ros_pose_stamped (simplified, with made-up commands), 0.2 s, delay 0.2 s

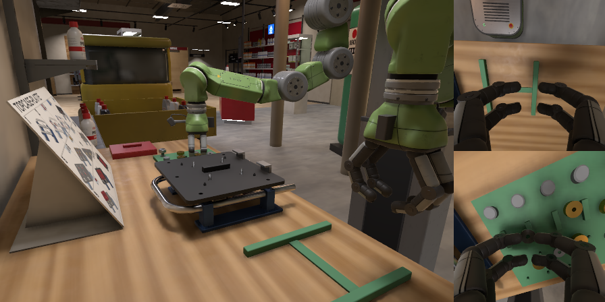R 502 -281 25, 1 0 -100, -35 -94 0, 16, tips 18 -18 131, 18 15 130, -18 11 128, -18 -11 129. L 433 310 113, 0 0 -100, -1 100 0, 24, tips 18 20 131, 18 -20 131, -18 -20 131, -18 20 130. Base. Camera 818 536 302, -44 -85 -28, -89 46 0
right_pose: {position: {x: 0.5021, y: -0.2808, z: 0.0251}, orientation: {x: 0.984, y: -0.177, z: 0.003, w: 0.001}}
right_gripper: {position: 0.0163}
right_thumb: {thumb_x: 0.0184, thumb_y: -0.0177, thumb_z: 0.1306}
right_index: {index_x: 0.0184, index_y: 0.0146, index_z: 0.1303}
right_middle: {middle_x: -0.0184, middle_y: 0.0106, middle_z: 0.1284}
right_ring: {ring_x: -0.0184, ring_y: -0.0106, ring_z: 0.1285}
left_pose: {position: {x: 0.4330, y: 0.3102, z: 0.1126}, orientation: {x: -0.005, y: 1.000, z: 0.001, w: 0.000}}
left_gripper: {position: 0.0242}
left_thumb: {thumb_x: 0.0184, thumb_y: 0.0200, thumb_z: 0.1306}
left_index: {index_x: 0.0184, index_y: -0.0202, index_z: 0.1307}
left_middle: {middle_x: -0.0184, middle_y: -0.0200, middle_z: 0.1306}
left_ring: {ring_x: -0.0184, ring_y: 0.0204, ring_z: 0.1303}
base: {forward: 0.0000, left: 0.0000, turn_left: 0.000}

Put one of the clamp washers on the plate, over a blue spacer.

right_pose: {position: {x: 0.5181, y: -0.2147, z: 0.0903}, orientation: {x: 0.948, y: -0.319, z: 0.000, w: 0.002}}
right_gripper: {position: 0.0009}
right_thumb: {thumb_x: 0.0184, thumb_y: -0.0112, thumb_z: 0.1287}
right_index: {index_x: 0.0184, index_y: 0.0069, index_z: 0.1278}
right_middle: {middle_x: -0.0184, middle_y: 0.0070, middle_z: 0.1281}
right_ring: {ring_x: -0.0184, ring_y: -0.0065, ring_z: 0.1282}
left_pose: {position: {x: 0.4325, y: 0.3105, z: 0.1126}, orientation: {x: -0.005, y: 1.000, z: 0.001, w: 0.000}}
left_gripper: {position: 0.0243}
left_thumb: {thumb_x: 0.0184, thumb_y: 0.0208, thumb_z: 0.1301}
left_index: {index_x: 0.0184, index_y: -0.0204, index_z: 0.1309}
left_middle: {middle_x: -0.0184, middle_y: -0.0207, middle_z: 0.1305}
left_ring: {ring_x: -0.0184, ring_y: 0.0210, ring_z: 0.1304}
base: {forward: -0.0001, left: -0.0001, turn_left: 0.000}
